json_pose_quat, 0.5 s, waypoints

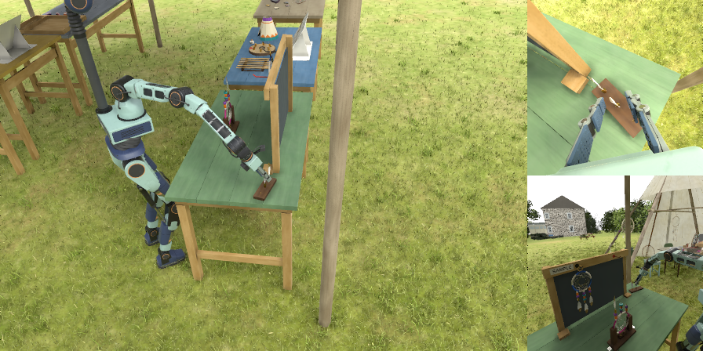R 463 -601 95, 50 4 -87, 8 -100 0, 46. Base. Camera -334 -1994 1360, 39 68 -62, 85 -52 -5
{"arm": {"position": [0.463, -0.601, 0.095], "rotation": [0.009, -0.965, -0.038, -0.259], "gripper": 0.046}, "base": [0.000, 0.000, 0.000]}

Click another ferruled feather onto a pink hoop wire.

{"arm": {"position": [0.459, -0.600, 0.052], "gripper": 0.028}}
